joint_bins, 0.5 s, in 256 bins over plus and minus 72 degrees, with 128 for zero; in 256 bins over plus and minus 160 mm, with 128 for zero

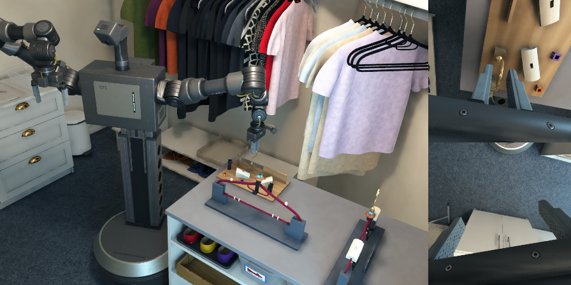R joints 143 32 -89 127 -83 53 -171, 337 -191 461, 0 0 -100, 0 100 0, 110. L joints 144 61 75 119 49 5 -30, -21 639 135, 0 0 -100, 91 -42 0, 22. Torso joints 751. Base. Camera 1605 663 1111, -85 -12 -51, -17 98 4

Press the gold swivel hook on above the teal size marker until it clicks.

128 128 128 128 128 128 128 255 127 135 138 124 121 122 130 52 128 128 128 128
